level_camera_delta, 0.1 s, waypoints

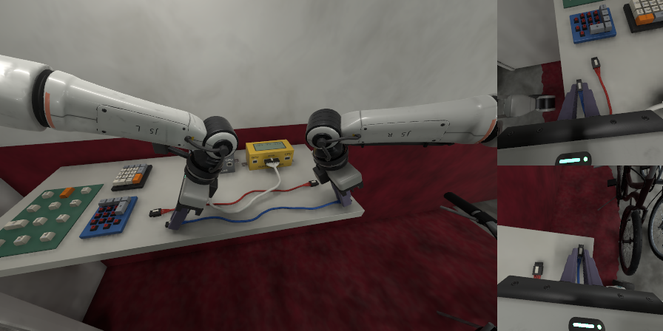R 273 364 323, 49 87 8, 16 0 -99, 13. L -184 363 250, -50 86 -8, -15 0 99, 13. Base. Head -6 37. Camera 386, 0 60 80, 100 0 0

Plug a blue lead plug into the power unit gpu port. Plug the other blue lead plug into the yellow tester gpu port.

R483453509500476500487 L516452519500523500487 B500500500 E499496
